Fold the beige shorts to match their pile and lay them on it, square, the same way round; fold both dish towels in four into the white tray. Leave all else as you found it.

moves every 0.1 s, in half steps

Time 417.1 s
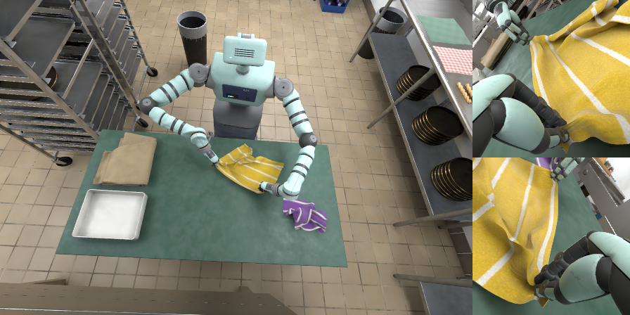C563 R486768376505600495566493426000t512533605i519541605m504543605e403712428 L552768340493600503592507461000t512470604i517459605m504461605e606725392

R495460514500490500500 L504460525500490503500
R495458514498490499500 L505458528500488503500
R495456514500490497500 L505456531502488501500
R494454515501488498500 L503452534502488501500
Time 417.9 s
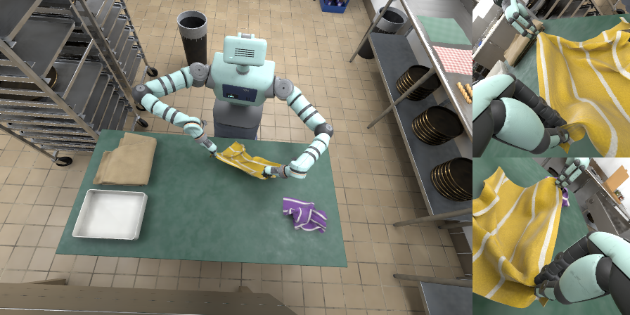C563 R483748382507600494579491439000t512534605i519541605m504543605e398698434 L554749354491600501598509481000t512470604i517459605m504461605e624716402

R495448521500486497500 L505448545502484501500e536464528
R495448521501486498500 L505448548502484501500
R495448524500488500500 L507446549500484503500
R495448524500490500500 L507448549500484503500
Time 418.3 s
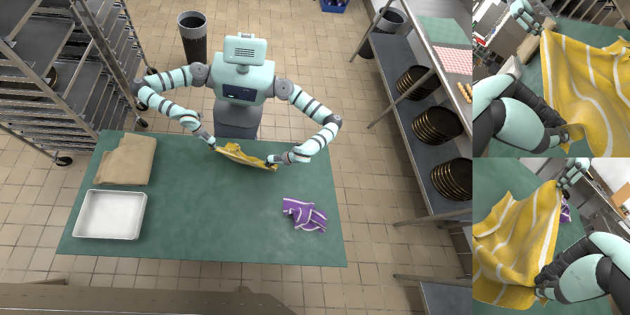C563 R482739386509599494584490447000t512534605i519541605m504543605e396693439 L555739363490599500599510492000t512470604i517459605m504461605e633708410

R497448525500492500500 L506448551502484501500
R496450527500492497500 L503448551502484501500
R496452527500492497500 L503450551500484503500
R496452527500492500500 L504452552500484503500
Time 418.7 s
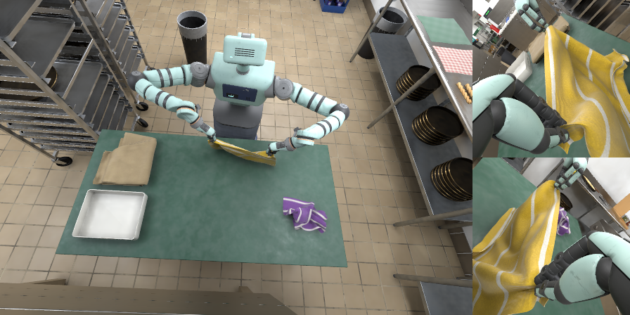C563 R481727392510599494587488453000t512534605i519541605m504543605e395688443 L556727375489599498599511506000t512470604i517459605m504461605e639699419

R497454528500492500500 L506452553502486501500
R500454527500492497500 L504454552502486501500
R499458526501492498500 L503458551502486501500
R499460526500492500500 L503460551500486503500
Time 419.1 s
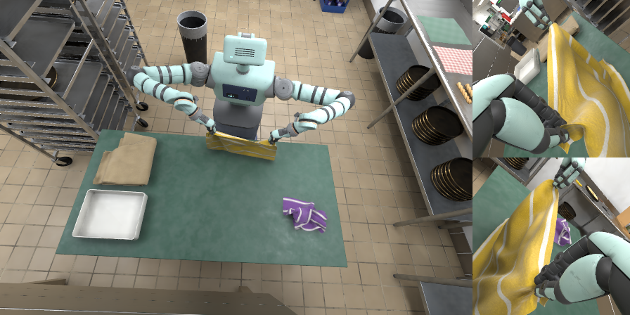C563 R481718398511599495590488458000t512534605i519541605m504543605e394684447 L557717387488599498598512518000t512470604i517459605m504461605e643689430

R499462526500492500500 L504462547500486503500
R499464526500492500500 L504464547502488501500
R498466523500494497500e500486514 L503466544500490500500
R499470522500494497500 L503470541500490500500
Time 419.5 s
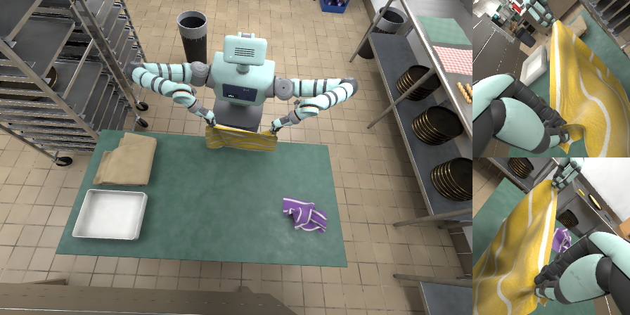C563 R481710403512599495592487463000t512534605i519541605m504543605e393681451 L558710396488599496596513527000t512470604i517459605m504461605e645680442

R499472522 L503472541502490501500
R500474520500496500500 L503474537502490501500
R500478517500494500500 L503476534500492503500
R500480514 L502482528500494500500
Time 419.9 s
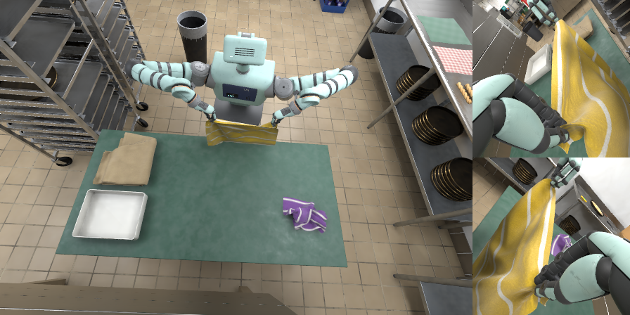C563 R481706406513599495593487466000t512534605i519541605m504543605e393680453 L558706403487599495593514533000t512470604i517459605m504461605e644673454

R500488510500498500500 L500488517500496500500
hold
L502498501
hold
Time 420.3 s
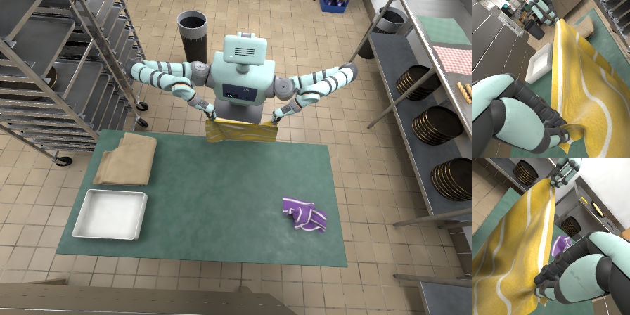C563 R481705407513599496593487467000t512534605i519541605m504543605e393679453 L558705405487599495593514534000t512470604i517459605m504461605e644672457

hold
R499496504
hold
hold
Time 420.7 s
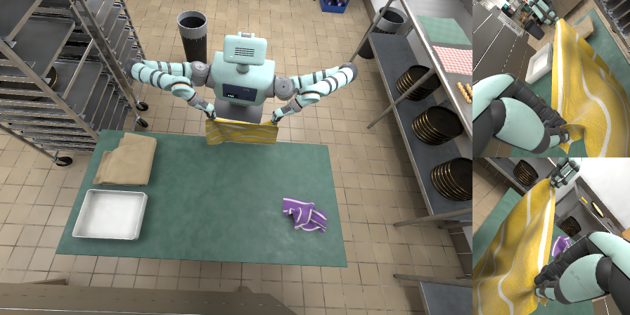C563 R481704407513599496593487467000t512534605i519541605m504543605e393679453 L558705405487599495593514534000t512470604i517459605m504461605e644672457

hold
hold
hold
hold
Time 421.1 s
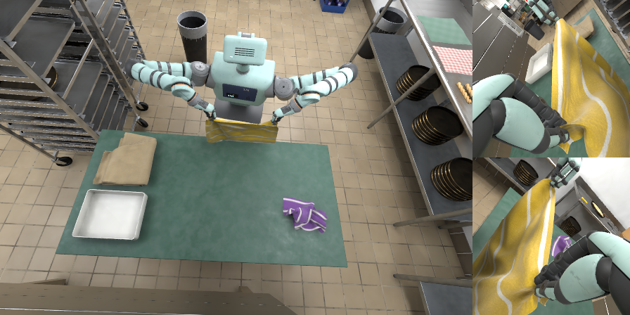C563 R481705407513599496593487467000t512534605i519541605m504543605e393679453 L558705405487599495593514534000t512470604i517459605m504461605e644672457

hold
hold
hold
hold
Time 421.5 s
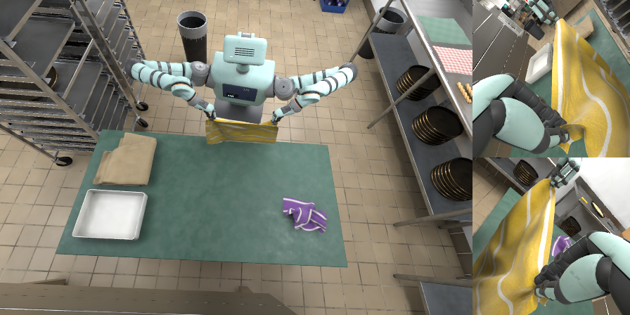C563 R481705407513599496593487467000t512534605i519541605m504543605e393679453 L558705405487599495593514534000t512470604i517459605m504461605e644672457

hold
hold
hold
hold
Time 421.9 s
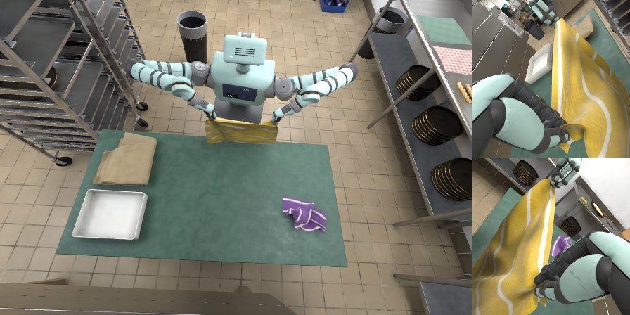C563 R481705407513599496593487467000t512534605i519541605m504543605e393679453 L558705405487599495593514534000t512470604i517459605m504461605e644672457

hold
hold
hold
hold
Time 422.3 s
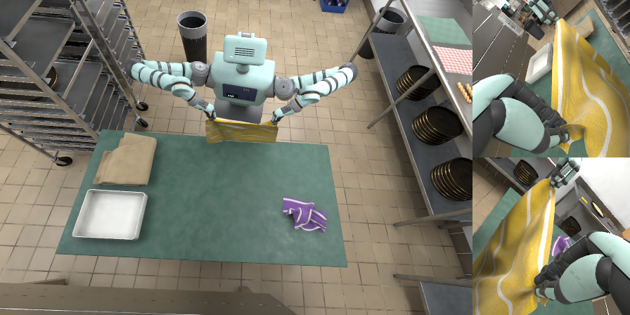C563 R481705407513599496593487467000t512534605i519541605m504543605e393679453 L558705405487599495593514534000t512470604i517459605m504461605e644672457

hold
hold
hold
hold
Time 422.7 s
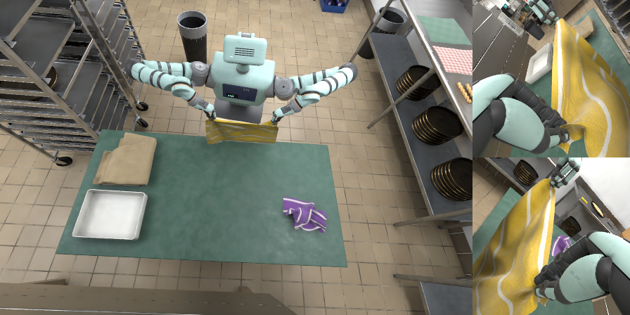C563 R481705407513599496593487467000t512534605i519541605m504543605e393679453 L558705405487599495593514534000t512470604i517459605m504461605e644672457

hold
hold
hold
hold
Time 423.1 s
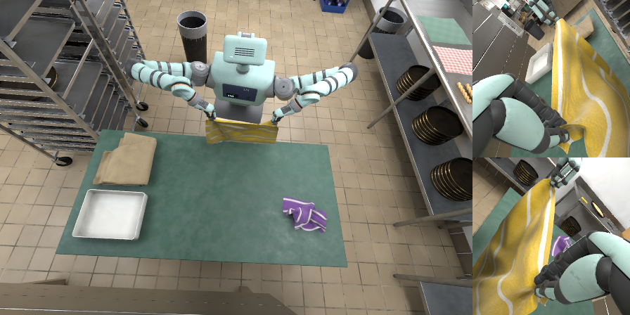C563 R481705407513599496593487467000t512534605i519541605m504543605e393679453 L558705405487599495593514534000t512470604i517459605m504461605e644672457

hold
hold
hold
hold
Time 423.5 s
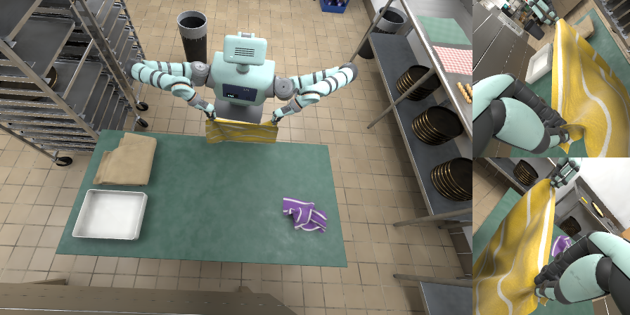C563 R481705407513599496593487467000t512534605i519541605m504543605e393679453 L558705405487599495593514534000t512470604i517459605m504461605e644672457

hold
hold
hold
hold
hold
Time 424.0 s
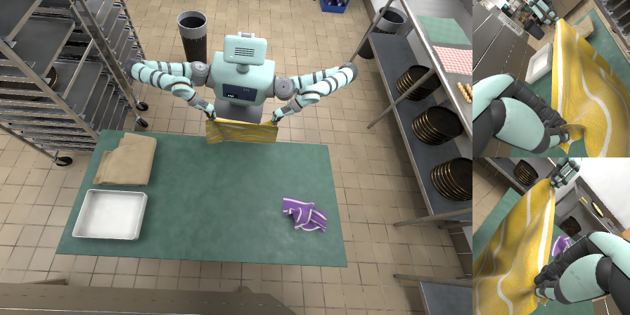C563 R481705407513599496593487467000t512534605i519541605m504543605e393679453 L558705405487599495593514534000t512470604i517459605m504461605e644672457

R499512502 L500510503
R499526502 L500524503
R499530502 L500530503
R499528502 L502530501
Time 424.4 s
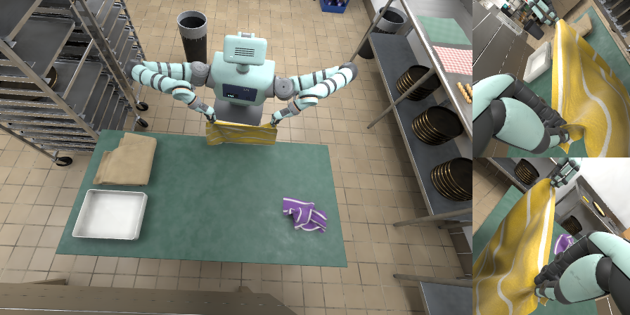C563 R481710407513599496593487467000t512534605i519541605m504543605e392681453 L558710405487599495593514534000t512470604i517459605m504461605e643672458

R500526497498500499500 L502526497500502500500
R500524493498498499500 L500524493500504500500
R498522482500496500500 L500522480500506500500
R498520469500496500500 L499520470500506500500
